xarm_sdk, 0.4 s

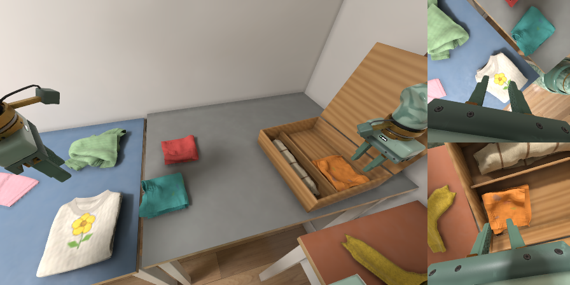R 359 -513 112, 3 0 -100, 100 2 3, 31. L 463 249 204, 8 -8 -99, -86 -50 -3, 40. Base. Head -14 46. Camera 174 -20 503, 68 -17 -72, -25 -97 0
right.set_servo_cartesian([359.0, -512.7, 112.0, 178.3, 0.2, 91.4])
right.set_gripper_position(239)
left.set_servo_cartesian([463.5, 248.6, 203.8, -178.3, -6.4, -60.0])
left.set_gripper_position(308)
base.move(0.0, 0.0, 0.0)
head.move(-14.4, 45.7)

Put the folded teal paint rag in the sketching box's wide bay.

right.set_servo_cartesian([381.5, -468.9, 132.9, 179.1, -0.7, 83.0])
left.set_servo_cartesian([463.7, 248.6, 203.7, -178.4, -6.4, -60.0])
head.move(-14.2, 45.8)
